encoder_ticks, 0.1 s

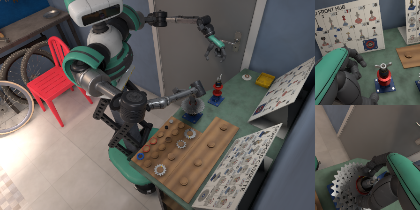R joints 87 30 -106 85 124 -50 -65, 443 -5 132, -1 1 -100, -21 98 1, 50, tips 14 14 125, 24 79 126, 6 79 126, -10 40 65, -22 39 59. L joints 45 59 -39 101 79 -60 25, 525 213 251, -8 -42 -90, -98 19 -1, 40, tips 15 -9 117, 15 -85 118, 6 -43 75, -9 -40 66, -21 -39 60. Torso joints 381. Base. Camera 567 -792 995, -26 62 -74, 95 28 -10
3040,2393,840,3012,3462,1476,1309,50,14,14,125,24,79,126,6,79,126,-10,40,65,-22,39,59,2565,2723,1608,3200,2951,1365,2338,40,15,-9,117,15,-85,118,6,-43,75,-9,-40,66,-21,-39,60,381,0,0,2048

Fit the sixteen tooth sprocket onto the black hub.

3046,2395,843,3017,3462,1471,1315,56,15,9,125,23,84,126,6,85,126,-10,40,66,-21,39,59,2565,2724,1608,3200,2951,1365,2338,40,16,-9,117,15,-84,118,6,-43,75,-9,-40,65,-21,-39,60,381,0,0,2048
